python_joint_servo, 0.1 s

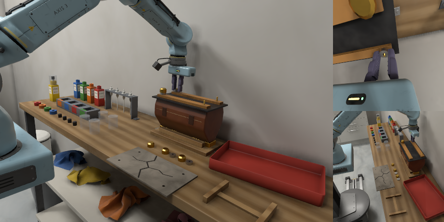R joints 7 47 0 74 -19 70 -27, 676 -74 180, 0 1 -100, 0 100 1, 18. Torso joints 541. Base. Camera -27 -654 350, 72 63 -28, 67 -74 5
arm.servo_j([0.129, 0.815, 0.008, 1.285, -0.330, 1.226, -0.470])
arm.gripper.move(0.018)
torso.move(0.541)
base.move(0.000, 0.000, 0.000)

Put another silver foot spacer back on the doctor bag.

arm.servo_j([0.125, 0.816, 0.003, 1.283, -0.337, 1.231, -0.468])
arm.gripper.move(0.033)
